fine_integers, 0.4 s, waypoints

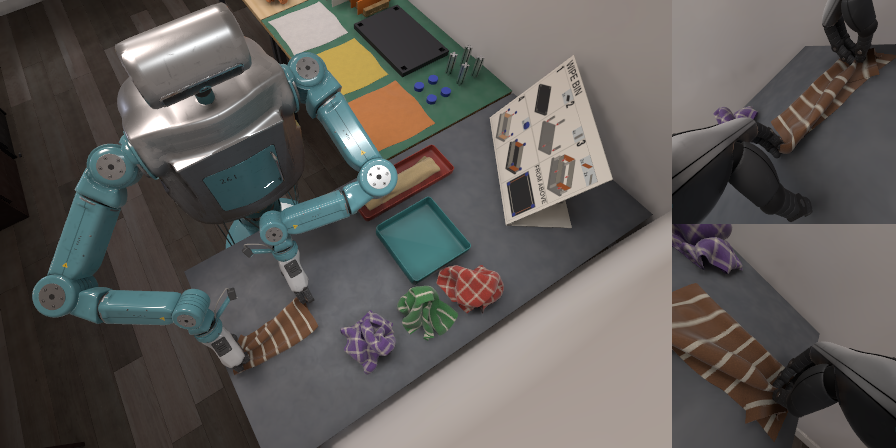R 502 -235 780, -7 1 -100, 100 1 -7, 0, tips 16 46 122, 22 57 125, 4 54 123. L 426 -21 783, -5 0 -100, -100 -1 5, 70, tips 15 -4 125, 21 -89 125, 4 -89 125. Base. Camera 757 -40 1781, -40 19 -90, 51 86 -5
50248,-23499,77962,-21764,-21912,666,0,1586,4555,12174,2244,5655,12457,354,5428,12333,42555,-2094,78278,22080,-21826,-474,6994,1472,-421,12453,2073,-8926,12526,400,-8904,12524,0,0,0

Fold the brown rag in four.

50919,-23634,80335,-21787,-21906,701,0,1803,6311,11299,2001,4254,11870,472,5081,12203,44121,-2085,82100,22261,-22032,-144,6910,1484,-369,12449,1780,-8421,12528,599,-9304,12524,1,-4,-2
